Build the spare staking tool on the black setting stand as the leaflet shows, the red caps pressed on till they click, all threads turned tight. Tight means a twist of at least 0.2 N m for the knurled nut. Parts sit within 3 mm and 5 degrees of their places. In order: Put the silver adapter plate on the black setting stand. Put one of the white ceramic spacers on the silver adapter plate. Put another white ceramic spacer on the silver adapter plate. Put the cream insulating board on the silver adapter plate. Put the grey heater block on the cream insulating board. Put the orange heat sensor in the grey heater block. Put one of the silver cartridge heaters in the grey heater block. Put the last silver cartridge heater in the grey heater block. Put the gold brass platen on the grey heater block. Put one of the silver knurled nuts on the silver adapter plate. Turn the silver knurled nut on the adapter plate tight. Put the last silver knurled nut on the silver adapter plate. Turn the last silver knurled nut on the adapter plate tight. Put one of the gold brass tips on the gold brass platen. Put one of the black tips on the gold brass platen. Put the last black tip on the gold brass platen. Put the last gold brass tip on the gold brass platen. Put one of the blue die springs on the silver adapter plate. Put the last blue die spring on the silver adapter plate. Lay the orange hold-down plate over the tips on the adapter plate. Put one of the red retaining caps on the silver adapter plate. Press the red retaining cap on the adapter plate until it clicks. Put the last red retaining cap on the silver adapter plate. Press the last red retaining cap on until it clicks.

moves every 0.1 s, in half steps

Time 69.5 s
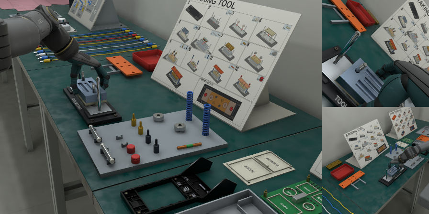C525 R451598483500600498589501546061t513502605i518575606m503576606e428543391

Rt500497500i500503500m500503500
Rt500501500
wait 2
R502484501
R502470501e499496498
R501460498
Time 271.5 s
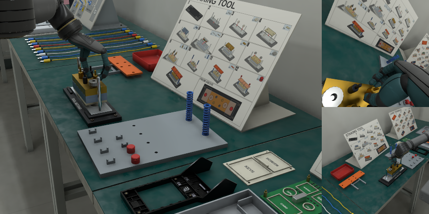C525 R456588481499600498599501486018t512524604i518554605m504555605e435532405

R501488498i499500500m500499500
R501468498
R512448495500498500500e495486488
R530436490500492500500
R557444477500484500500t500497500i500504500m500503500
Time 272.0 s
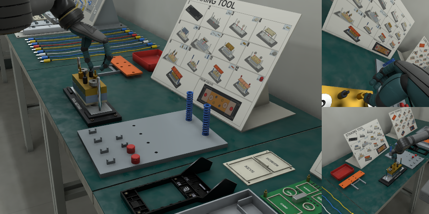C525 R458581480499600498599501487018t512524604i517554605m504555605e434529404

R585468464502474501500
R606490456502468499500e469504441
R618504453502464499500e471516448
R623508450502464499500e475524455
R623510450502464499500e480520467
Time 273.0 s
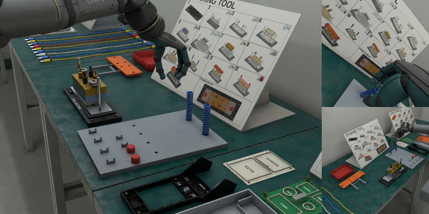C525 R507580461499600500593501537024t512521604i517558605m504558605e429534392

R582530468501476496500
R552530480501486498500
R526522489
hold
hold
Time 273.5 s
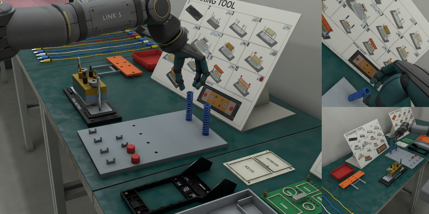C525 R516585457500600500589500545024t512521604i517558605m504558605e431538396

hold
R501522502
R503544503
R501558502
R501554502501498498500e501530504
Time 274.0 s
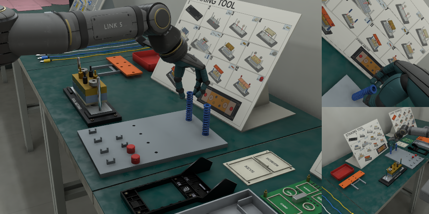C525 R516591458500600500589500545024t512521604i517558605m504558605e431540397

R499538502
hold
R500506500
Rt500502500i500497500m500497500
Rt500504500i500495500m500495500
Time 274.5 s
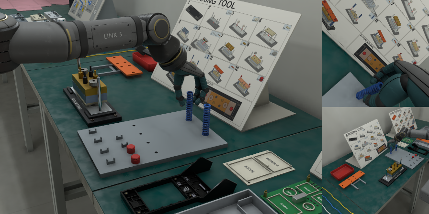C525 R516595458501600500589499545022t512522604i517557605m504556605e431543397

Rm500495500
Rt500504500i500495500m500495500
Rt500503500i500495500m500495500
Rt500503500i500495500m500495500
Rt500503500i500495500m500494500
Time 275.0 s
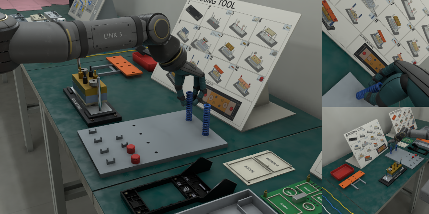C525 R516595458501600500589499545012t512526604i518550606m504550606e431543397

Rt500501500i500499500m500499500
Rt501505499i500497499m500499499
Rt501510497i500495498m500498498
Rm500497498
Rt501510497i500494498m500495498
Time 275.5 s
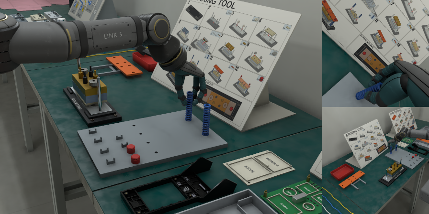C525 R516595458501600500589499545009t513527604i518549605m503549606e431543397

Rt500506499i500496499m500496499
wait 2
Rt500507498
hold
R500488500
R500466500
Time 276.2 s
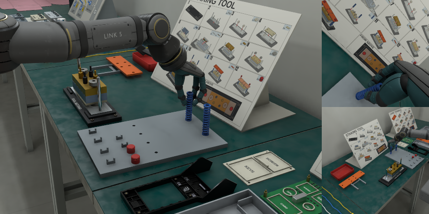C525 R516595458501600500589499545009t513527604i518548605m503549606e431543397

R495438503
R483414510e500458492
R460412524e492460483
R431430543e491468481
R406452558499500502500e487470480
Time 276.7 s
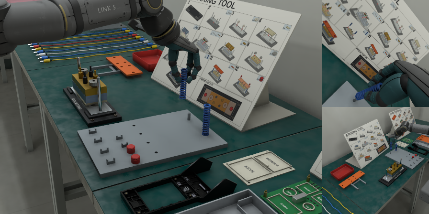C525 R510580461501600500589499545009t513527604i518548605m503549606e430536394

R393468567t500508498i499495499m501495498e490474485
R386474571t500509497i499495498e494476492
R386476571e497478497
R384478571e501478504
R386478571e506476514
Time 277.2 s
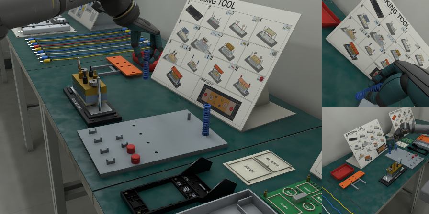C525 R487574475501600500589499545008t513527604i518548605m504549606e428531392

R386478571499500502500m500495497e511478520
R386476571e516480530
R386478571
R386478571
R386480571e525474559
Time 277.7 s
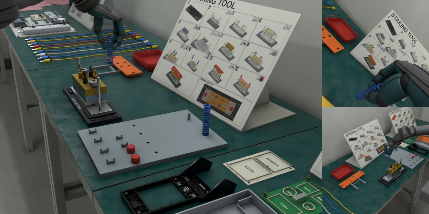C525 R465570489500600500589500545008t513527604i518548605m504549605e431526398

R386484569e526476570
R398490564e524480569
R417500551e519488564
R444504534
R470504518
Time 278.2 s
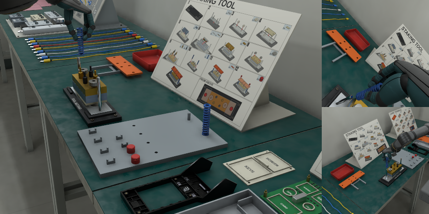C525 R443568503500600500589500545008t513527604i518548605m504549605e436522411

Rt500507498i500497499m500496498
hold
Rm500496499
hold
hold
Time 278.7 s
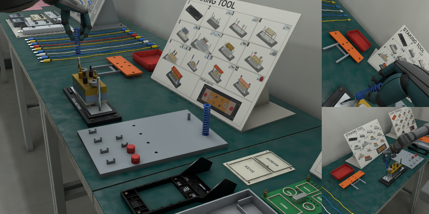C525 R441568504500600500589500545009t513527604i518548605m503549606e436522413

R500504500
R498508499
R498512499
R500512500
R500512500
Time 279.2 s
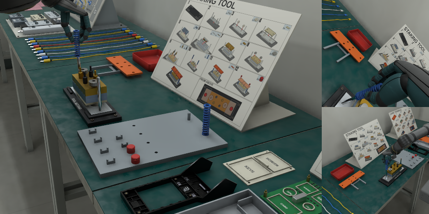C525 R441570504500600500589500545009t513527604i518548605m503549606e436522413

R500510500
R500510500
R500510500
hold
hold
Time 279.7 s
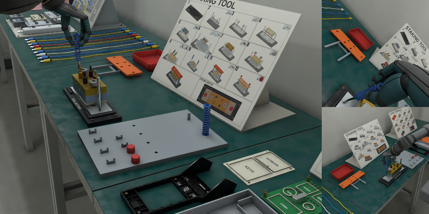C525 R441572504500600500589500545009t513527604i518548605m503549606e436523413

hold
R502522499
R502546499
R501568498e505528504
R500578500e507534504
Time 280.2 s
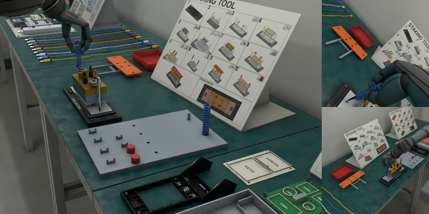C525 R441578504500600500589500545009t513527604i518548605m503549606e437525413

R500574500
R500564500
R501550498t500508498i499497499m501495498
R501536498t500505498i499498499m501497498
R501520498t500502500i500499500m500499500
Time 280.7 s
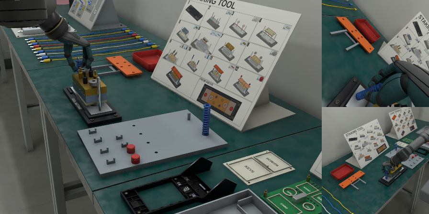C525 R441591504500600500589500545009t513527604i518548605m504549606e438530415

R500508500t500499500i501500500m499501500
Rt500499500i501501500m499501500
Rt500498500i500502500m500502500
Rt500498500i500503500m500503500
Rt500495500i500507500m500507500
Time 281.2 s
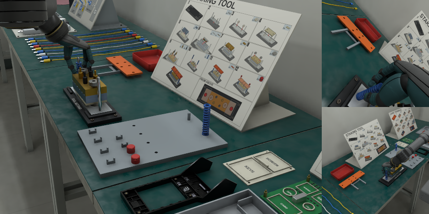C525 R441592504500600500589500545013t512525604i518549605m503551606e438530415

Ri500507500
Rt500498500m500504499
hold
hold
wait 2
R500476500
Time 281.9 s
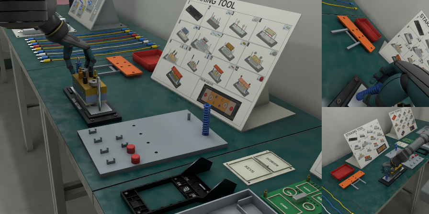C525 R441592504500600500589500545023t512521604i518557605m503557605e438530415

R502450499
R505414497e494472486
R510396493e491468481
R532408474e485476458
R559436453t500499500i499501500m501501500e478486440
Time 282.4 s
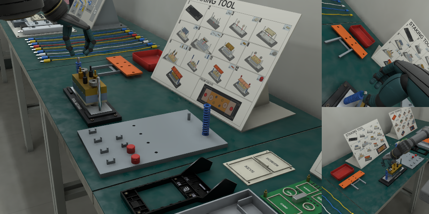C525 R442577502500600500589500545023t512521604i518557605m503557605e436525411

R586468433e471500421
R602488421e466512415
R607498416
R610504413
R610504413
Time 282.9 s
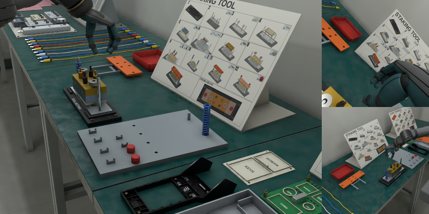C525 R463573487499600500589501545025t512521604i517558605m504558605e430526395

R610504413e469518449
R610504413e474524459
R610504413
R612504414
R612504414e493514490
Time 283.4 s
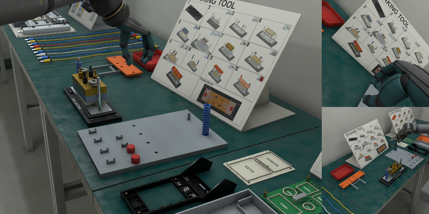C525 R486574469499600500589501545025t512521604i517558605m504558605e425530387

R610504413e497520495
R610506415e503520503
R610504415
R610508415e520520525
R607518416
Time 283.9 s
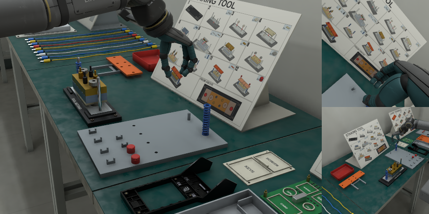C525 R510575451499600500589501545025t512521604i517558605m504558605e426533389

R597532424
R572546444
R545554465
R521542483
hold
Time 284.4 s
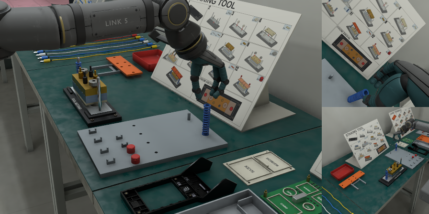C525 R524584440499600500589501545025t512521604i517558605m504558605e430538395

hold
hold
hold
R499522504
R499544504e498526501
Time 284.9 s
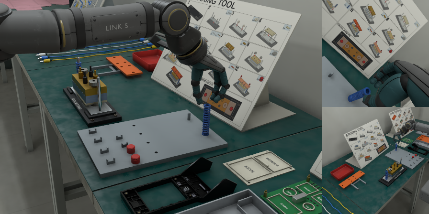C525 R524585439500600500589500545025t512521604i517558605m504558605e430539395

R499558504
R499556502
R499536502
R500520500
hold
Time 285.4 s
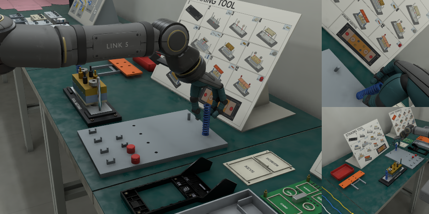C525 R524595440500600500589500545025t512521604i517558605m504558605e430544395

Rt500503500i500497500m500498500
Rt500506500i500495500m500495500
hold
Rt500505500i500495500m500495500
Rt500504500i500495500m500495500
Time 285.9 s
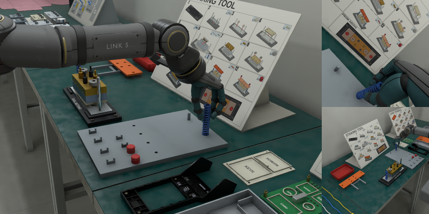C525 R524595440500600500589500545013t512527605i517552605m504553605e430544396

Rt500504500i500495500m500495500
Rt501500500i500494500m500495500
Rt501504499i500498499m500500499
Rt501509497i500497498m500499499
Rt501512496i500496498
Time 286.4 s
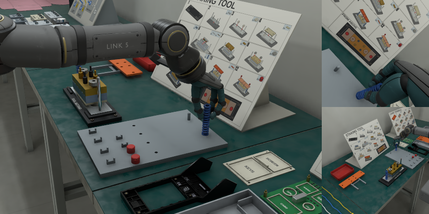C525 R524595440500600500589500545010t513527605i517549605m504551605e430544396

Rt500510497m500498499
Ri500494498m500496498
Rt500506498i500495498
Rt500505499i500497499
hold
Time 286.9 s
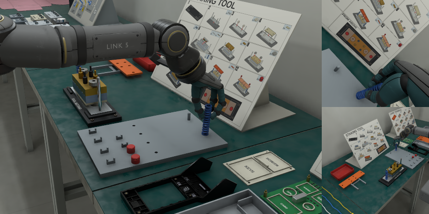C525 R524595440500600500589500545008t513529604i518548605m504551605e430544396

Rm500496499
hold
R499486502
R499462502
R493430504
